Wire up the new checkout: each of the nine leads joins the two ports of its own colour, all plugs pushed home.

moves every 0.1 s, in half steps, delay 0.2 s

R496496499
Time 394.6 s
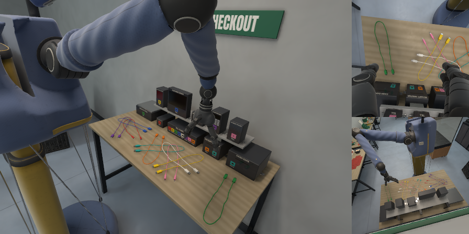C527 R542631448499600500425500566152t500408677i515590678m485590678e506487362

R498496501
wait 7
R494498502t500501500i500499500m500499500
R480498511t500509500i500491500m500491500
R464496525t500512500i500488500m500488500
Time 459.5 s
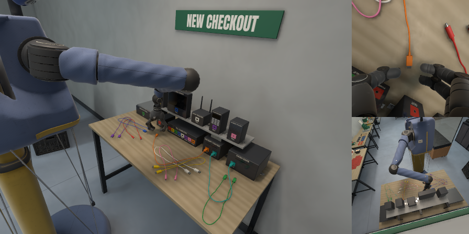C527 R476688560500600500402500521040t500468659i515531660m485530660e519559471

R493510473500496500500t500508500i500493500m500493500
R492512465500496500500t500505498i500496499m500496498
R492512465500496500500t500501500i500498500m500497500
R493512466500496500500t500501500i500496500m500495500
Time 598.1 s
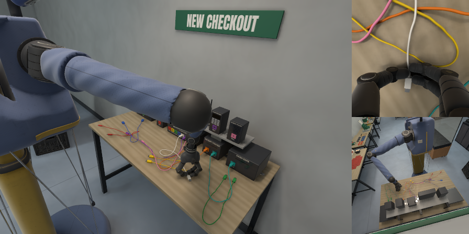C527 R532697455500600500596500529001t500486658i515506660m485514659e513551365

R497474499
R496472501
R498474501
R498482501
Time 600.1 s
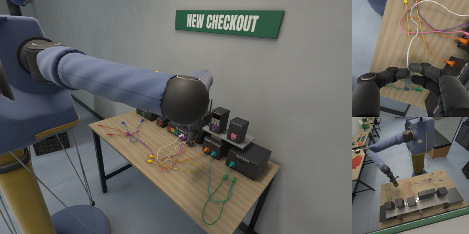C527 R533641462500600501536499593000t500486658i515505660m485513660e510539358

R484468590500460500500t500504498m500496498e537468578
R483484601500458500500t500503499i500498499m500497499e539460590
R484502604500456500500t500502499i500499499m500498499e537446604
R486516604500454500500t500503499i500498499e532446609
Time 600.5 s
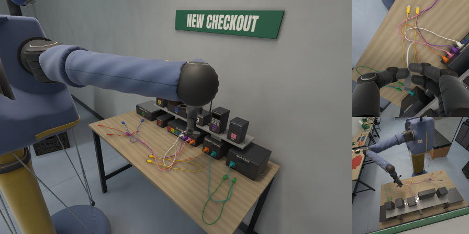C527 R530635480500600500506500600000t500486659i515505660m485513660e518531376

R489526599500454500500m500497498e527470601
R490530596502454499500t500504498m500496498e523494600
R494532590502454499500i500497498e518500593
R502526582502454499500t500505497i500496498
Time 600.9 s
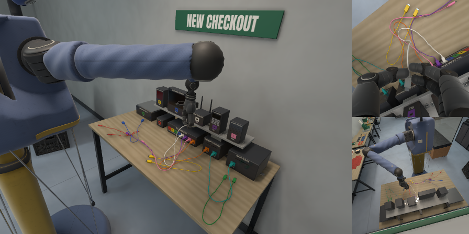C527 R528641502499600499472500596001t500486659i515505660m485513660e524523400

R513518565502456499500m500495498
R517512545501460496500
R513504527498466488500
R508500516497470484500
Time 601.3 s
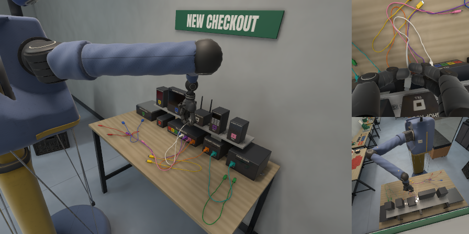C527 R531646517500600499442501582000t500486659i515505660m485513660e526523416

R506496511496472482500m500496498
R503496509497478486500t500503499i500498499m500497499
R503496509497490492500
R504498507
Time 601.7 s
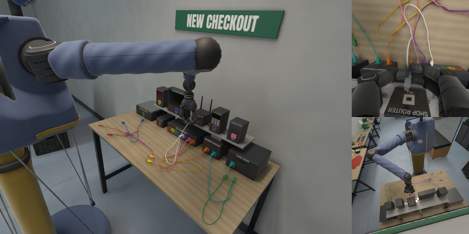C527 R533646520511599498427509568000t500486659i515505660m485513660e527521421

hold
hold
hold
hold
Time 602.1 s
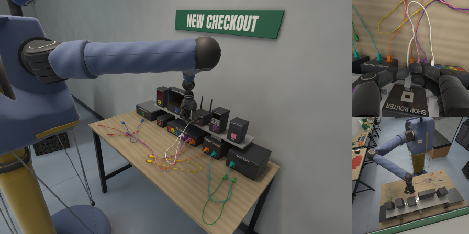C527 R534647521512599498427511567000t500486659i515505660m485513661e527521423

R503490509497496497500e499492523
R509486520494494494500e499484540
R509490520
R506500513
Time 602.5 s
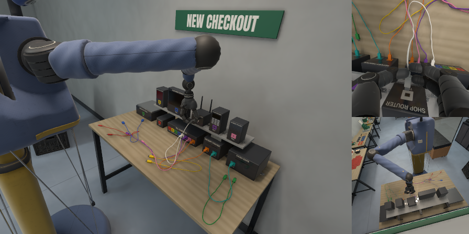C527 R535645523515599496425514565000t500486659i515505660m485513661e526519427

R506504506
R506504504
R503500503
R499496504
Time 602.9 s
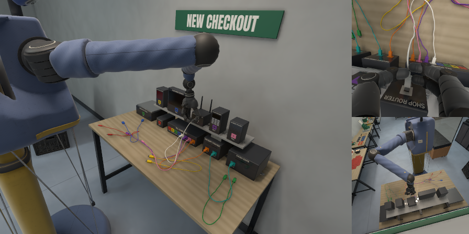C527 R537646525515599495425514565000t500486659i515505660m485513661e526519430

hold
hold
hold
R501496502t500505497i500496498m500495498
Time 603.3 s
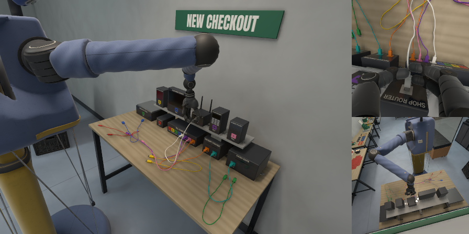C527 R538646526515599495425515565000t500486659i515505660m485513661e526519430

R504494505t500508495i500494496m500493496
R504494507t500510494i500492495m500491495
R505494509t500512493i500491494m500489494
R508496510t500513492i500490494m500487493
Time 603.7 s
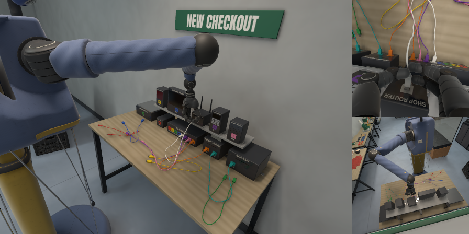C527 R538646526515599495425514565000t500487658i515504660m485513661e526519431

R508496512t500515491i500488493m500486492
R508496510t500517489i500487491m500484491
Rt500518487i500485490m500482489
Rt500519487m500481489
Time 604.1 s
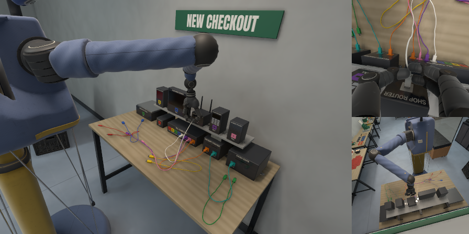C527 R539646527515599495425514565000t500488658i515504660m485514661e526519432

Ri500484490
hold
hold
R508494510
R511494513
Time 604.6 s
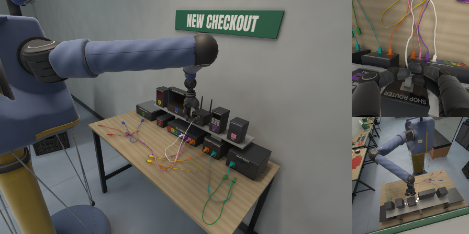C527 R539646527515599495425514565000t500488658i515503660m485514661e526519432

R512494517
R513494519
R511496515
R509494514
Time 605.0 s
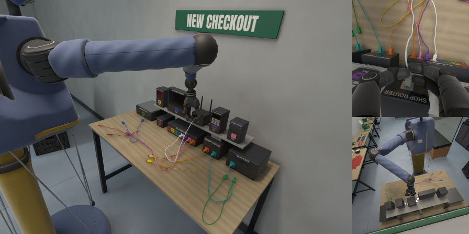C527 R540646528515599495425514565000t500488658i515503660m485514661e526520433

hold
hold
R504494511
R501494508t500512491i500493493m500488492
R497494505t500495497i500511498m500503497
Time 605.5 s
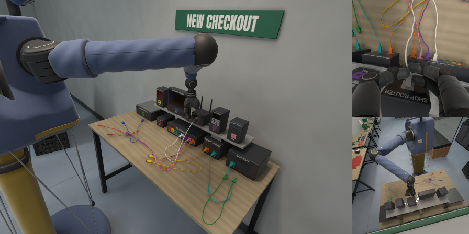C527 R540646528515599495425514565000t500488658i515503660m485514661e526520433

R495494504t500483502i500524500m500515499
R493490504t500479501i500527501m500517500
R492486501t500480502i500520502m500515501
R488480496t500491500m500507500
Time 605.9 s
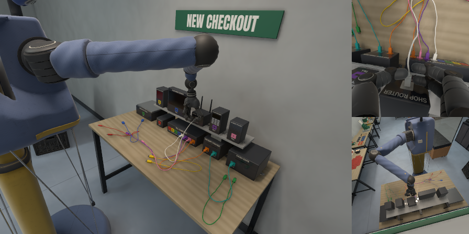C527 R540646529515599496425514565025t500475659i515522659m485524660e526519432

R486472490500498500500t500499500i500503500m500502500
R475474475500488506500e499490471
R460480463499478511500e499490452
R445472468501474515500
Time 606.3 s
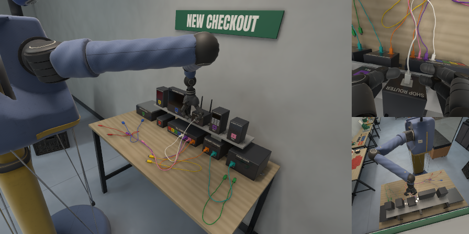C527 R537641526514599496422513562041t500467659i515531660m485531660e526517428

R429460484503474514500
R410466509503474514500
R394482531503472514500e499496523
R386496544501472510500e501498546
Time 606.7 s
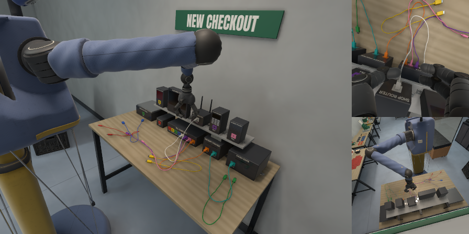C527 R522635522505600500411504546040t500468659i515531660m485531660e526515421

R384502545499472504500e501500559
R383510541499472503500e499502568
R385514541501472502500e496504575
R385516541501472502500e494506578
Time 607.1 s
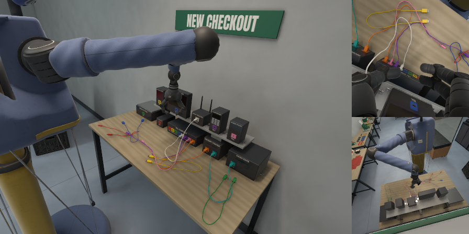C527 R498636531501600500403501526040t500468659i515531660m485531660e525514433

R385518541501472502500e492508583
R389520541500474500500
R387520542500474500500
R387522540501474502500
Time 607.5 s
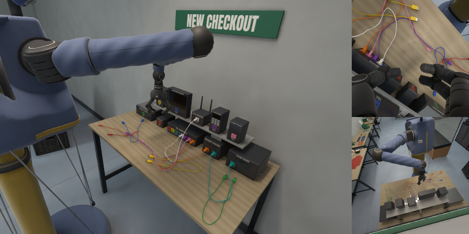C527 R474640539501600500400501505040t500468659i515531660m485531660e523514453

R384522539501472502500e475516597
R389522539501472502500e470514599
R387520540500472500500e465516602
R387520540500472500500e460522602
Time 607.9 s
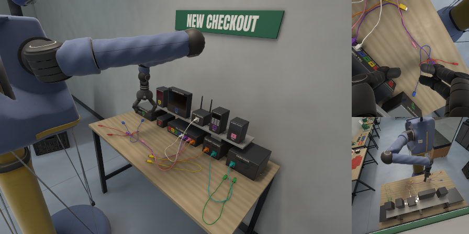C527 R450646548500600500401500485040t500468659i515531660m485531660e517517476

R389522539501474502500e456524597
R389522539501474502500e450524597
R387522540500472500500e441524602
R387522540500472500500e434526600
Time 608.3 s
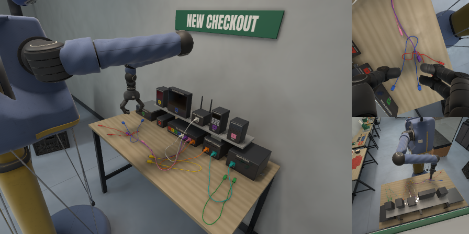C527 R426651556500600500406500465040t500468659i515531660m485531660e505521500

R387520540502474499500e436524591
R386522538503472501500e430526587
R389522539501472502500e423524585
R387522540500474500500
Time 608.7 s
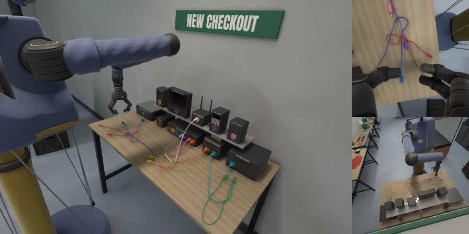C527 R402656565501600500416500446040t500468659i515531660m485531660e489526522

R387522540500474500500
R390530537501472502500
R394534537503472501500
R399552534502472499500e411542561
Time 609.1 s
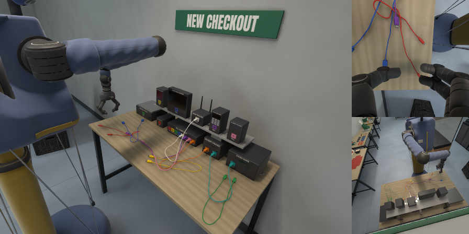C527 R378662573500600499429500430040t500468659i515531660m485531660e469532540

R413566529502474499500
R431574521501474502500
R450572515501472502500
R467560509502472499500
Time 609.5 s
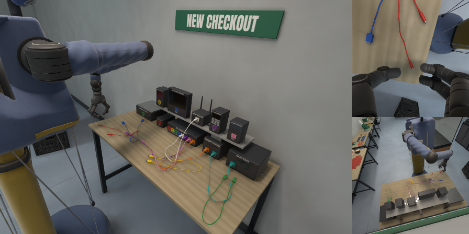C527 R359676579500600499445500417040t500468659i515531660m485531660e451542551

R477546506502474499500e479544507
R484530503503474501500e499548496
R490518501503472501500e503536495
R496508499500472500500e496508501
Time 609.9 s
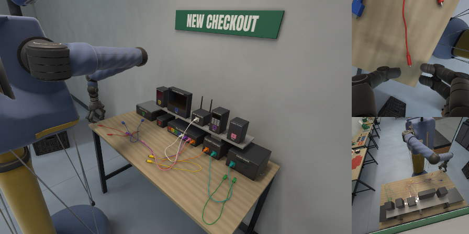C527 R353687581500600500463500407040t500468659i515531660m485531660e445552554

R497502499500476500500
R497498499500486500500
R497498499500494500500
hold
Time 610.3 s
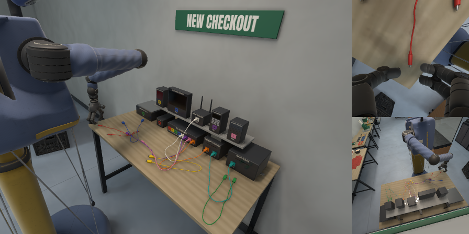C527 R353688581500600500479500402040t500468659i515531660m485531660e444552554

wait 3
R499498498
hold
R499500498
hold
R499498498
